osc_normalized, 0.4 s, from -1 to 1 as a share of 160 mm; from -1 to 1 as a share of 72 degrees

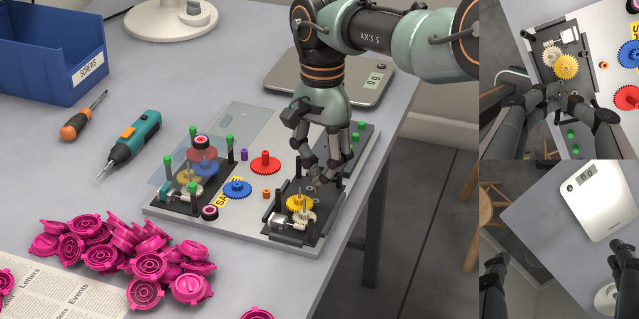R 621 -17 217, 0 0 -100, 0 100 0, 126, tips 0 -75 146, 12 74 147, -12 74 147. L 267 364 67, -9 7 -99, 97 21 -7, 0, tips 0 7 145, 12 -6 147, -12 -4 146. Base. Camera -416 923 735, 69 -43 -59, -55 -83 -4

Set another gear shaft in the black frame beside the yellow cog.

[0.000, 0.000, 0.000, 0.000, 0.000, 0.000, -1.00, 0.000, 0.000, 0.000, 0.000, 0.000, 0.000, 0.000, 0.000, 0.000, -0.007, 0.000, -0.004, 0.005, 0.003, -0.005, 1.00, 0.000, 0.000, 0.000, 0.000, 0.000, 0.000, 0.000, 0.000, 0.000, 0.000, 0.000, 0.000]
